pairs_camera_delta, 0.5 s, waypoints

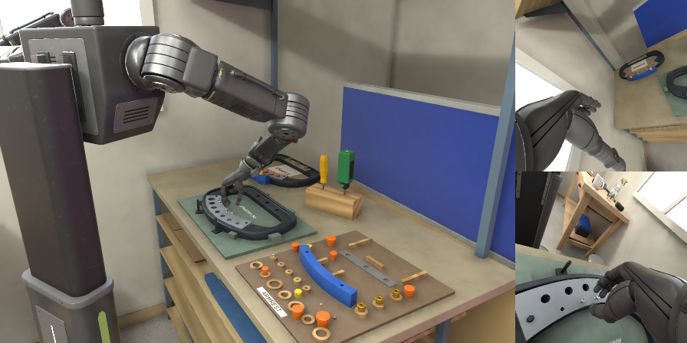R -82 99 1304, 0 94 33, -98 -6 17, 17, tips 12 25 104, 20 54 106, 6 54 105, -8 34 55, -18 33 50. L -520 -348 1383, 3 94 33, -54 30 -79, 81, tips 13 10 103, 18 -89 104, 3 -90 105, -11 -90 102, -24 -88 86. Base. Camera 609, -2 -94 -33

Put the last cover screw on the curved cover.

R: position x=+99 y=+43 z=-170 rotation rx=+0.5 ry=+0.4 rz=-1.0 grip=+1 thumb thumb_x=+0 thumb_y=+0 thumb_z=+0 index index_x=+0 index_y=+0 index_z=+0 middle middle_x=+0 middle_y=+0 middle_z=+0 ring ring_x=+0 ring_y=+0 ring_z=+0 little little_x=+0 little_y=+0 little_z=+0 | L: position x=+1 y=+0 z=+0 | base forward=+0 left=+0 turn_left=+0.0
